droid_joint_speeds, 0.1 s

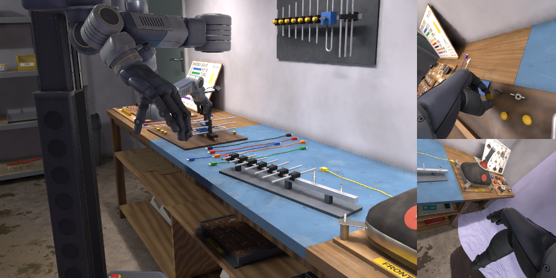R joints 5 88 87 124 -55 -104 -103, 291 -459 264, 0 0 -100, 94 -34 0, 96, tips 15 -12 123, 21 106 124, 4 106 125, -13 107 122, -28 104 102. L joints 74 22 -10 78 -6 -61 16, 274 683 45, 1 5 -100, -20 -98 -5, 1, tips 15 -36 124, 16 -60 125, 6 -43 70, -10 -40 61, -21 -39 55. Torso joints 582. Base. Camera 464 -1270 452, -9 97 -24, 100 9 -4

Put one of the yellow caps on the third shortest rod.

[0.00, 0.00, 0.00, 0.00, 0.00, 0.00, 0.00, 0.00, 0.000, 0.000, 0.000, 0.000, 0.000, 0.000, 0.000, 0.000, 0.000, 0.000, 0.000, 0.000, 0.000, 0.000, 0.000, 0.00, 0.02, 0.01, 0.04, 0.01, -0.06, -0.02, 1.00, 0.000, 0.000, 0.000, 0.000, 0.000, 0.000, 0.000, 0.000, -0.010, 0.000, 0.000, 0.000, 0.000, -0.010, -0.011, 0.000, 0.000, 0.000, 0.00]
